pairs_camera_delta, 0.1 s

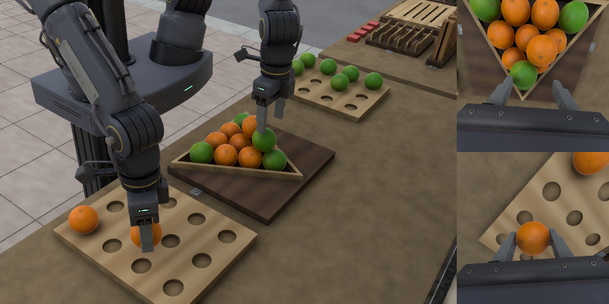R -150 147 837, -3 81 58, -23 -58 79, 56. L 98 -75 1080, -3 81 59, 57 -47 68, 70. Base. Camera 701, 3 -81 -58

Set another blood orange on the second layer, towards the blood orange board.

R: position x=+25 y=-43 z=+24 rotation rx=+0.0 ry=-0.1 rz=+0.1 grip=-2 | L: position x=+30 y=-33 z=+31 rotation rx=+0.2 ry=-4.9 rz=-3.5 | base forward=+0 left=+0 turn_left=+0.0
